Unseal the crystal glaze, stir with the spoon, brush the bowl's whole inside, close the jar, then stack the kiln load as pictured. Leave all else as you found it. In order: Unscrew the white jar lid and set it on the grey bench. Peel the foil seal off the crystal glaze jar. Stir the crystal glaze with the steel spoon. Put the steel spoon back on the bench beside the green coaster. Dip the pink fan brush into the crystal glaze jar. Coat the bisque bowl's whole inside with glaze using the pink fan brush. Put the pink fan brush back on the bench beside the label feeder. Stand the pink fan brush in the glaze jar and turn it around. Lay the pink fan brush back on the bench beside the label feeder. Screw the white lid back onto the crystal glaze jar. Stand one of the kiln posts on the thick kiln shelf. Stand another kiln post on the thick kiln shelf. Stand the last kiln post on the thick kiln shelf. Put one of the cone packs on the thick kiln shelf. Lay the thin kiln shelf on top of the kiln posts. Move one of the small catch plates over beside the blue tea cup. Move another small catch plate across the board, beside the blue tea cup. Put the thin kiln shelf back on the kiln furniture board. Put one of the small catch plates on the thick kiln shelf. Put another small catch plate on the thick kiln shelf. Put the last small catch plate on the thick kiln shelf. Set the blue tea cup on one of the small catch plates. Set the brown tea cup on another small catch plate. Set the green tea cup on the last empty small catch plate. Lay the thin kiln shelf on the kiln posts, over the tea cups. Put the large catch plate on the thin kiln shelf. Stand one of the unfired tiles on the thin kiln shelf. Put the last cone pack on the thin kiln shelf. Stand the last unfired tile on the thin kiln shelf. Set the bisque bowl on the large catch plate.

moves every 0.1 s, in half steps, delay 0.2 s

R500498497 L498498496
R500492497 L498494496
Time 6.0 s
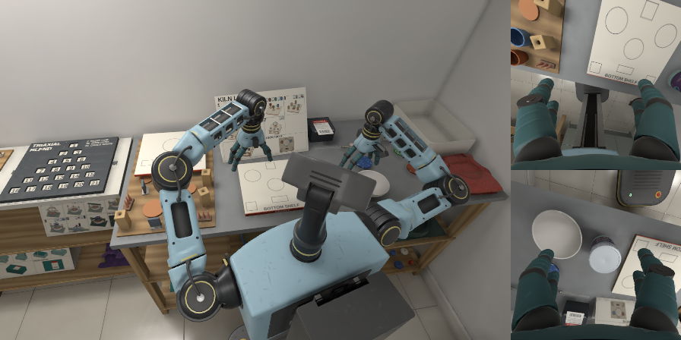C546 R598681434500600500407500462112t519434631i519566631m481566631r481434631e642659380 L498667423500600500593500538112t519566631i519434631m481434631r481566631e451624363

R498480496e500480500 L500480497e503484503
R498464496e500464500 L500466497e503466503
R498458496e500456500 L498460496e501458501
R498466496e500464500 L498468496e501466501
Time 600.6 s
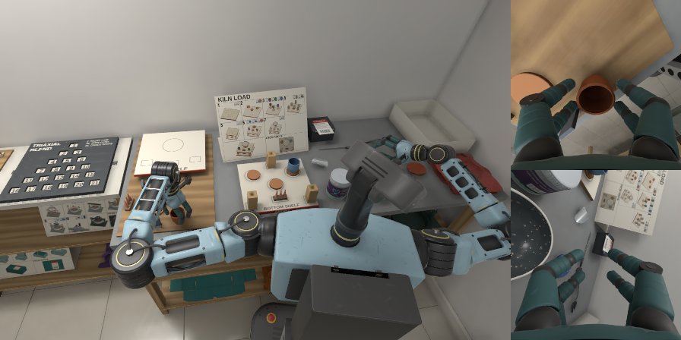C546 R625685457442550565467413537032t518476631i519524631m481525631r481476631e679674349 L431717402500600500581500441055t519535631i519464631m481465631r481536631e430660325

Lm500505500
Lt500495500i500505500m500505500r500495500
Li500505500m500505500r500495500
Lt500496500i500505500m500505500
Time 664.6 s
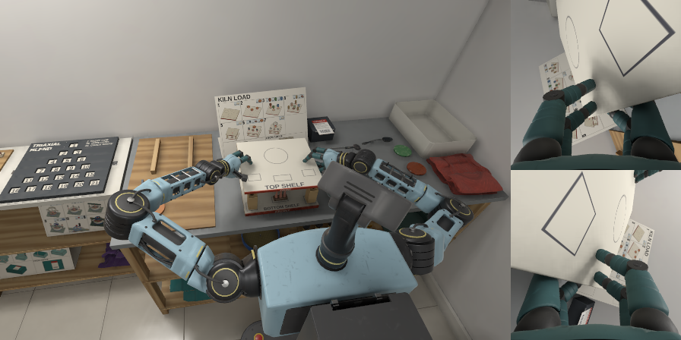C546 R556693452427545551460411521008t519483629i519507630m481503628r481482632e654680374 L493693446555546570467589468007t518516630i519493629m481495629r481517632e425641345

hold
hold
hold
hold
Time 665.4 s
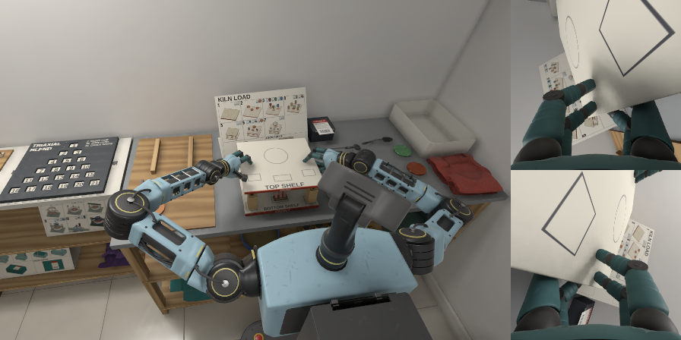C546 R556693452427545551460411521008t519483629i519507630m481503628r481482632e654680374 L493693446555546570467589468007t518516630i519493629m481495629r481517632e425641345

hold
hold
hold
hold
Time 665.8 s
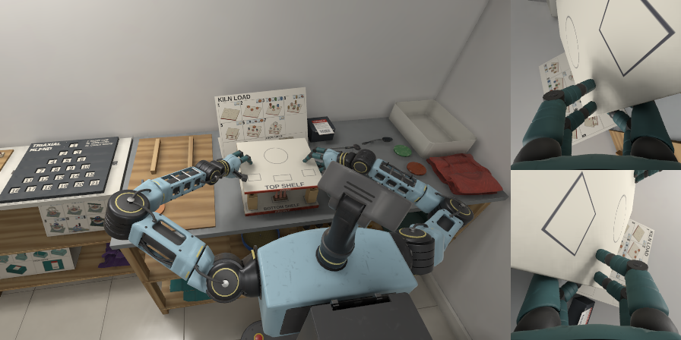C546 R556693452427545551460411521008t519483629i519507630m481503628r481482632e654680374 L493693446555546570467589468007t518516630i519493629m481495629r481517632e425641345

hold
hold
hold
hold
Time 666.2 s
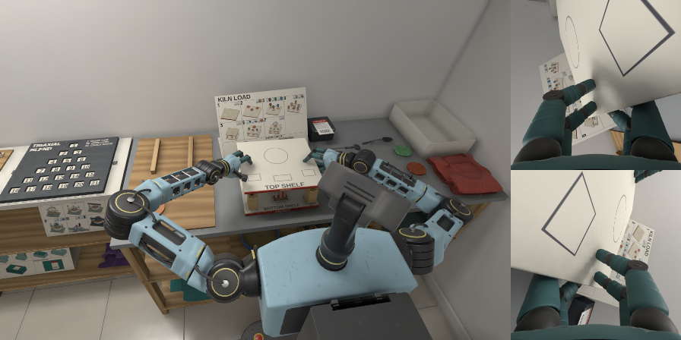C546 R556693452427545551460411521008t519483629i519507630m481503628r481482632e654680374 L493693446555546570467589468007t518516630i519493629m481495629r481517632e425641345

hold
hold
hold
hold
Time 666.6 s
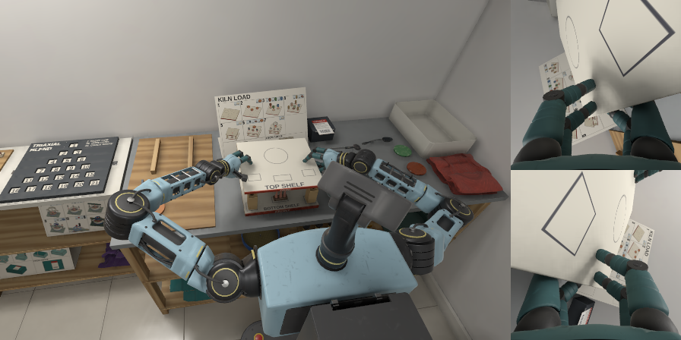C546 R556693452427545551460411521008t519483629i519507630m481503628r481482632e654680374 L493693446555546570467589468007t518516630i519493629m481495629r481517632e425641345

hold
R499520504501500496500i501470480m501478486r501537477 L499520501501498501500
R496542513504500496500 L496546507
R496550513 L496554507501498501500
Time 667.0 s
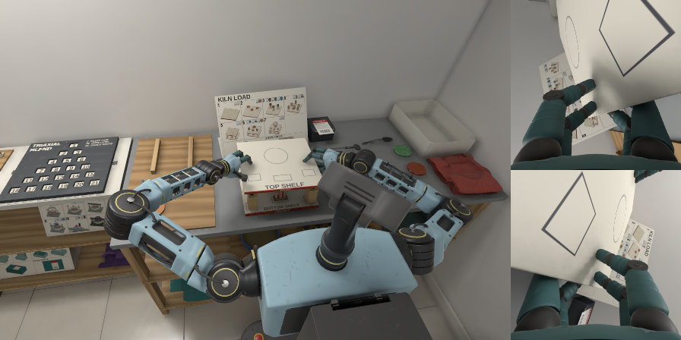C546 R556694452427545552460411521008t519483629i519507630m481503628r481482632e654681374 L493694446555545570467589468007t518516630i519493629m481495629r481517632e425641346

R499540504 L497542503
R501528496 L500528497e499522516
R501520493 L501520493e495528509
R501510493 Le496522507
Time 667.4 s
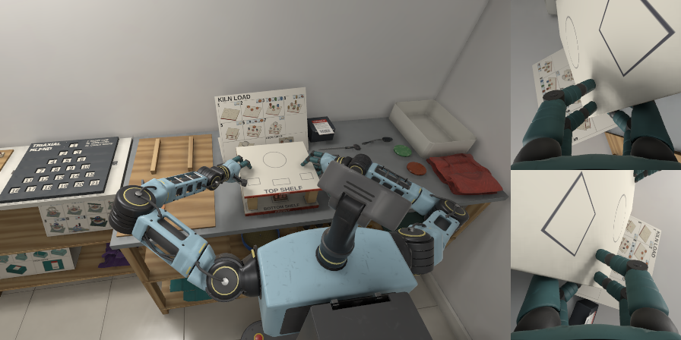C546 R555703454427545552459411520007t519483629i519507630m481503628r481482632e652684374 L492703448555545571468589469007t518516630i519493629m481495629r481517632e427643350

Le502504507
L500496494e505496507
R501498496 Le506496508
Le506496508
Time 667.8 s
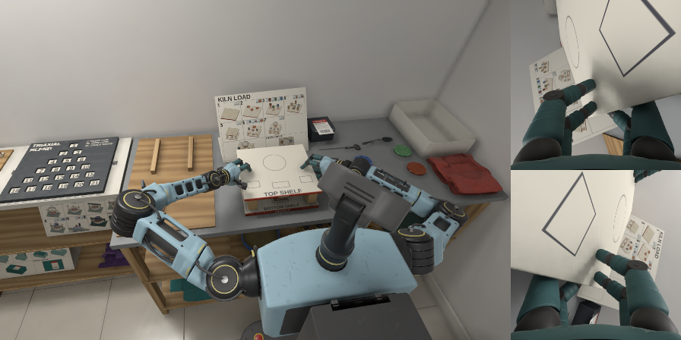C546 R555705454427545552459411520007t519483629i519507630m481503628r481482632e652684374 L492705448554545571468589469007t518516630i519493629m481495629r481517632e425646350

Le507492507
L500496497e507490507
Le506494508
Le506496508
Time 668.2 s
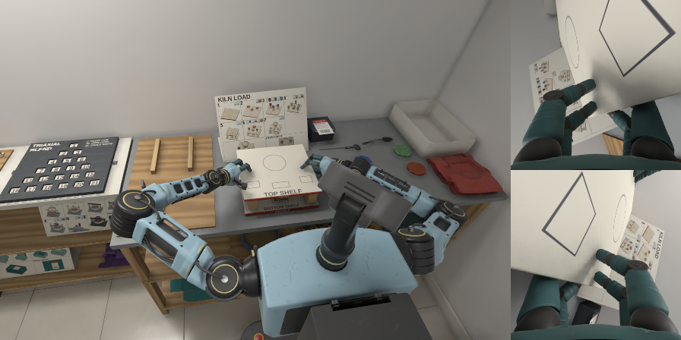C546 R555705454427545552459411520007t519483629i519507630m481504628r481482632e652684374 L492705448554545571468589469007t518516630i519493629m481495629r481517632e425646350

Le507492507
Le507492507
Le507490507
Le506494508
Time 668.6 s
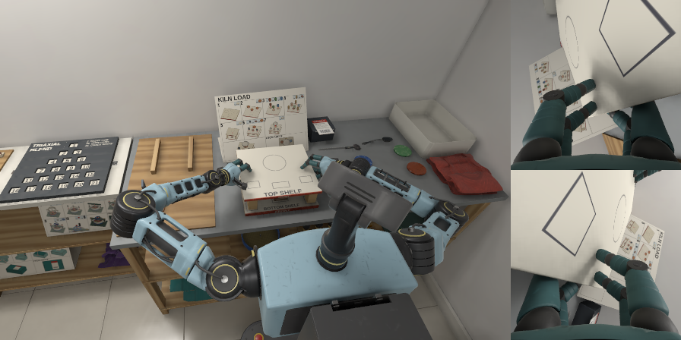C546 R555705454427545552459411520007t519483629i519507630m481504628r481482632e652684374 L492705448554545571468589469007t518516630i519493629m481495629r481517632e425646350

Le505496507
Le506492505
Le507492507
Le507490507
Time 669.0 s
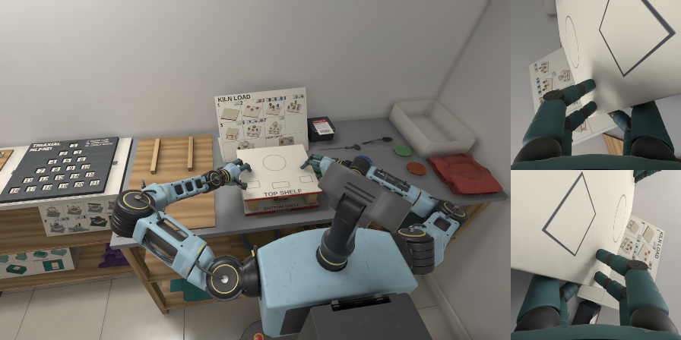C546 R555705454427545552459411520007t519483629i519507630m481504628r481482631e652684374 L492705448554545571468589469007t518516630i519493629m481495629r481517632e425646350

Le506494508
Le505496507
Le506492505
Li501527484m501528480r501463477e507492507
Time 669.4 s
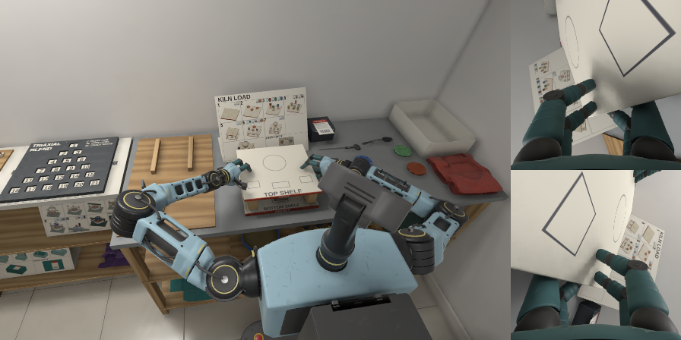C546 R555705454427545552459411520007t519483629i519507630m481504628r481482631e652684374 L492705448555545571468589469007t518516630i519493629m481495629r481517632e425646350

Le507490507
Le507490507
Le506494508
Le506496508
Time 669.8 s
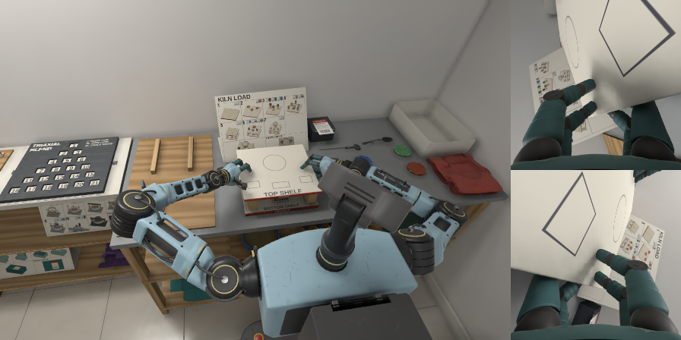C546 R555705454427545552459411520007t519483629i519507630m481504628r481482631e652684374 L492705448555545571468589469007t518516630i519493630m481495629r481517632e425646350

hold
hold
hold
hold
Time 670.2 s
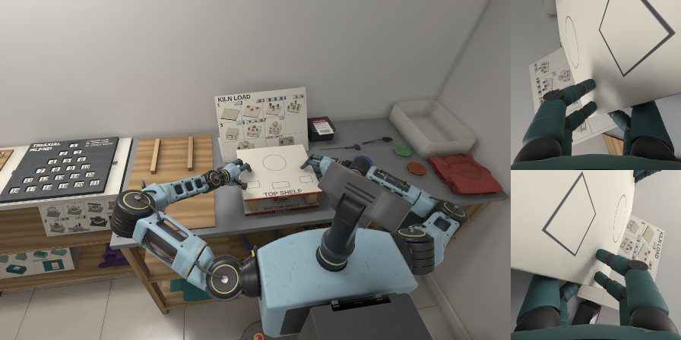C546 R555705454427545552459411520007t519483629i519507630m481504628r481482631e652684374 L492705448555545571468589469007t518516630i519493630m481495629r481517632e425646350

hold
hold
R500502497500500500500t500512496i501478487m501484491r501528486 L500498497500500500500t500486494i501520489m501521487r501472485
Rt500504499i500493497m500495498r500509497 Lt500496499i500506498m500506497r500491497
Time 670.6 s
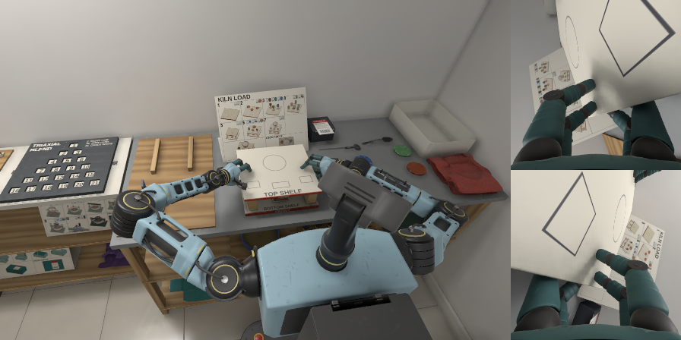C546 R555705454427545552459411520007t519483629i519507630m481504628r481482631e652684374 L492705448555545571468589469007t518516630i519493630m481495629r481517632e425646350

Rt500499500i500501500m500501500r500499500 Lt500501500i500499500m500499500r500501500
Rt500497500i500503500m500503500r500496500 Lt500503500i500496500m500497500r500503500
Rt500494500i500506500m500506500r500495500 L501500499t500505500i500493500m500493500r500504499
R499500499t500491501i500516500m500518501r500494499 Lt500509500i500484501m500482501r500506499
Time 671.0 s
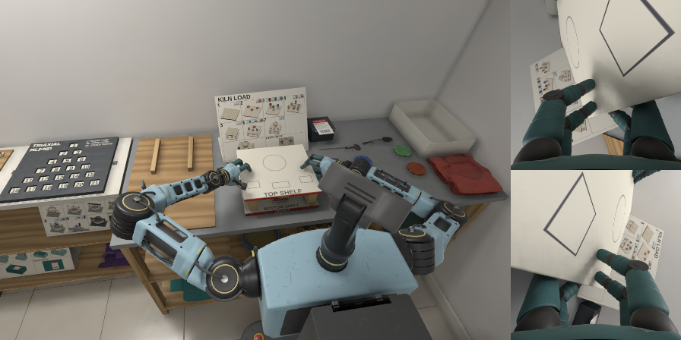C546 R555705454427544552460410520011t519482629i519509630m481506629r481480632e652684374 L492705448555544571468590469010t518518630i519492630m481494629r481520632e425647350

Ri500517500m500521501r500497499 Lt500509501i500486501r500505499
Rt500498501i500512500m500514501 Lt500503501i500490501m500488502r500502500
R502498504t500502501i500504501m500506501 L497498495t500498500i500496500m500495501
R504496520493500499500m500500501 L483496482493500499500r500499500
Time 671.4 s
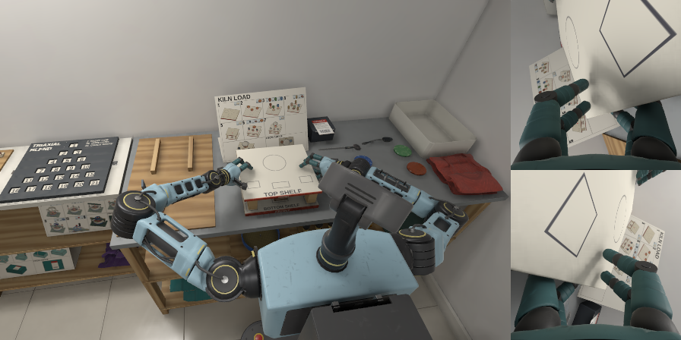C546 R555705454427545552459411520033t519473630i519523630m481522630r481475631e652685374 L492705448555545571468589469033t518527631i519478631m481479630r481525631e425647350

R508492539489498498500 L466494472487500499500t500498500
R517490550486498498500i500499500 L454492464487500499500
R527492551 L450486463490500499500
R537492549494500500500 L458466465e482492449
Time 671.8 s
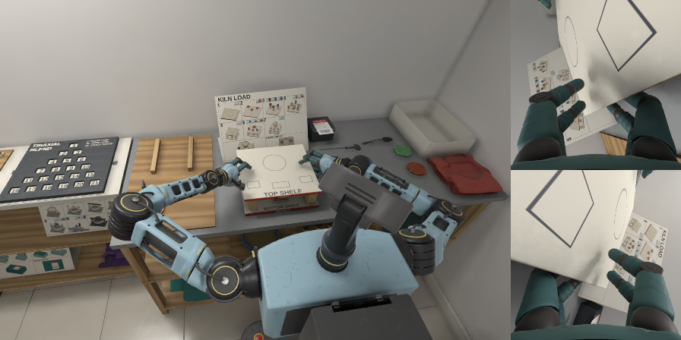C546 R556705458427548549459412524033t519476631i519525631m481524631r481476631e649685378 L489705445555548569468588465032t518524631i519476631m481477631r481524631e423645345

R544488544 L469440472497500500500e484490448
R540468536 L481412483e491484457
R533440527501502499500 L491404492e497480468
R518412513 L497430497e501484484
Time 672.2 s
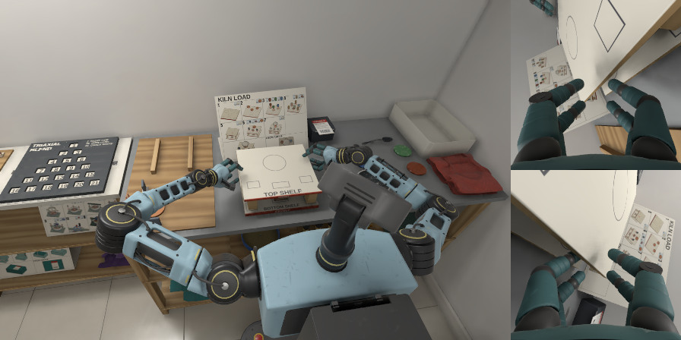C546 R562703467427550547458413527033t519475631i519524631m481524631r481476631e647684380 L481698439555549567469587462032t518524631i519476631m481477631r481524631e420643336

R507404504 L500466497e501492496
R500430500 Le501498501
R499466499
L501498499
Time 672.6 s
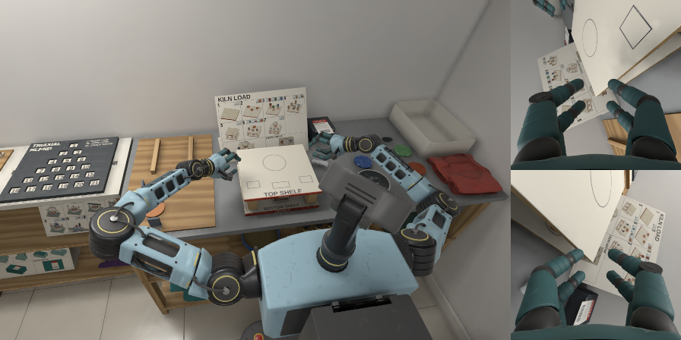C546 R566689470428550548458413527032t519476631i519524631m481524631r481476631e647679382 L481687439555550567469587461032t518524631i519476631m481477631r481524631e420641333

hold
hold
hold
hold
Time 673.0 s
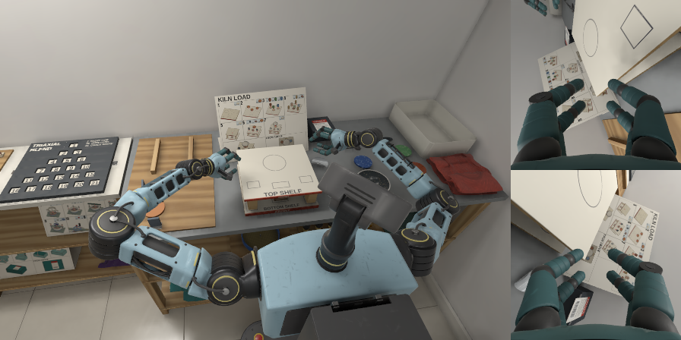C546 R565686470428550548458413527032t519476631i519524631m481524631r481476631e647679383 L481687439555550567469587461032t518524631i519476631m481477631r481524631e420641333

R500500500
L500500500
R500500500
hold
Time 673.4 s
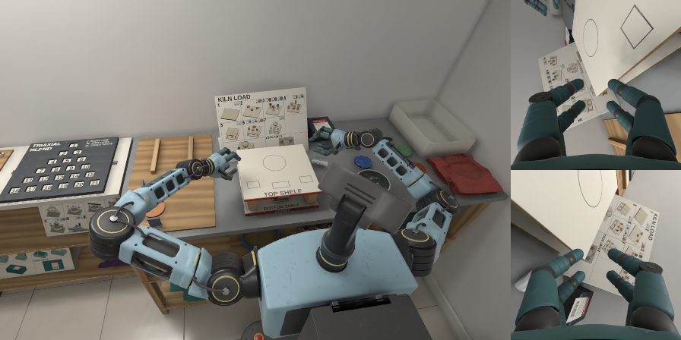C546 R565687470428550548458413527032t519476631i519524631m481524631r481476631e646679383 L480687439555550567469587461032t518524631i519476631m481477631r481524631e420641333

hold
hold
hold
hold
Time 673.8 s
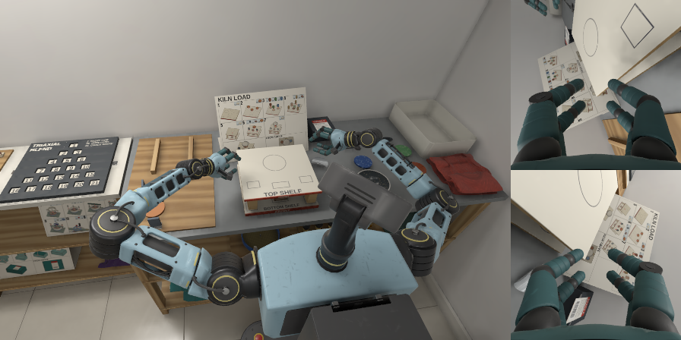C546 R565687471428550548458413527032t519476631i519524631m481524631r481476631e646679383 L480687439555550567469587461032t518524631i519476631m481477631r481524631e420641334

hold
hold
hold
hold
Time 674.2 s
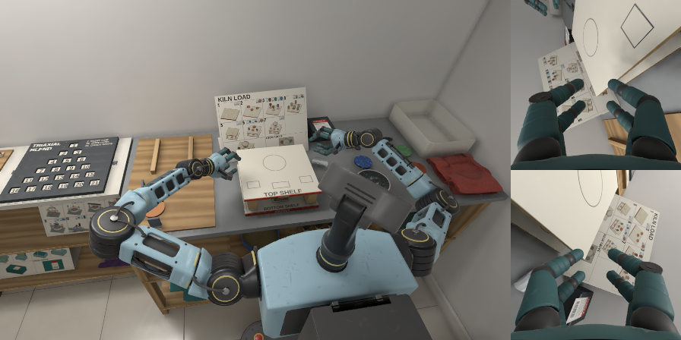C546 R565687471428550548458413527032t519476631i519524631m481524631r481476631e646679383 L480687439555550567469587461032t518524631i519476631m481477631r481524631e420641334

hold
hold
hold
hold
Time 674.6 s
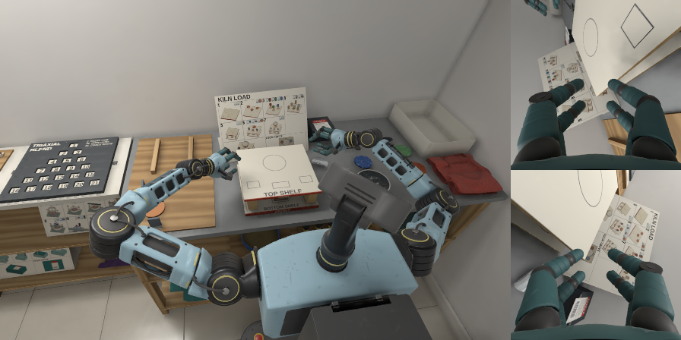C546 R565687471428550548458413527032t519476631i519524631m481524631r481476631e646679383 L480687439555550567469587461032t518524631i519476631m481477631r481524631e420641334

hold
hold
hold
hold
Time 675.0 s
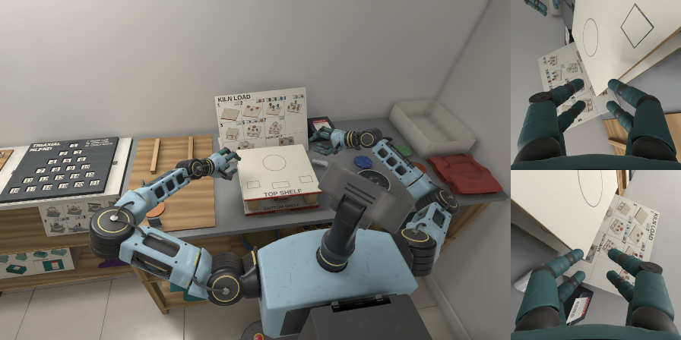C546 R565687471428550548458413527032t519476631i519524631m481524631r481476631e646679383 L480687439555550567469587461032t518524631i519476631m481477631r481524631e420641334

hold
hold
hold
hold
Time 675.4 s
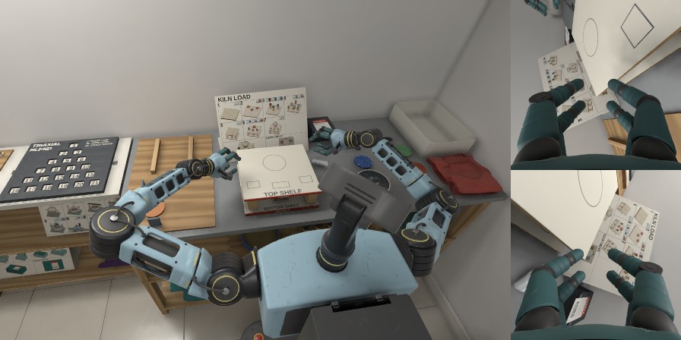C546 R565687471428550548458413527032t519476631i519524631m481524631r481476631e646679383 L480687439555550567469587461032t518524631i519476631m481477631r481524631e420641334

hold
hold
hold
hold
